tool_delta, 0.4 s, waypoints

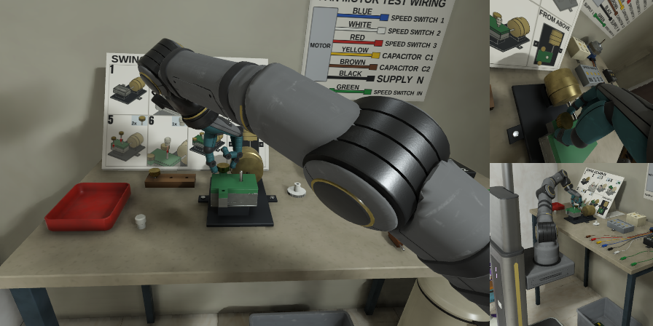R -31 241 498, 0 100 0, 82 0 57, 17, tips 13 19 104, 13 60 105, 5 36 62. Base. Camera 1179, 2 42 91, 100 -4 0

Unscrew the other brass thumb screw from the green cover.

R500500500500500500488t501511498i501487498m500500499 B501501501
